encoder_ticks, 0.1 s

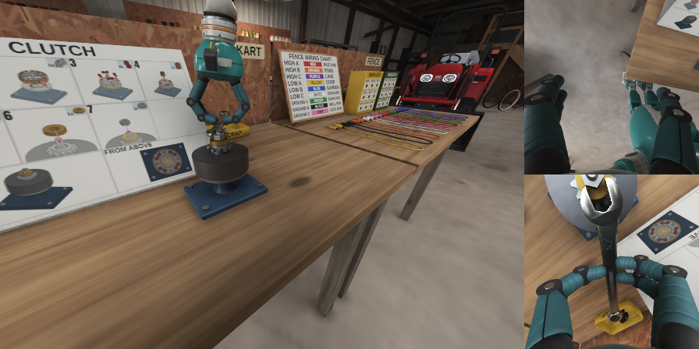R joints 81 72 -66 96 93 -81 -6, 511 -280 118, 9 8 -99, 66 74 12, 11, tips 0 -16 130, 12 13 131, -12 13 131. L joints 131 79 -88 76 -64 115 -62, 445 356 427, 0 0 -100, 0 -100 0, 126, tips 0 75 145, 12 -74 147, -12 -74 147. Torso joints 475. Base. Head -46 30. Camera 171 -65 212, 60 -62 -50, -72 -70 0
2974,2864,1293,3144,3103,1128,1981,11,0,-16,130,12,13,131,-12,13,131,3536,2952,1048,2918,1317,3353,1346,126,0,75,145,12,-74,147,-12,-74,147,475,0,0,2048,1526,2386

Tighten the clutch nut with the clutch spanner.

2973,2869,1294,3161,3102,1129,1994,0,0,-3,122,12,2,125,-12,2,124,3536,2953,1048,2919,1318,3353,1346,126,0,75,145,12,-74,147,-12,-74,147,475,0,0,2048,1526,2386
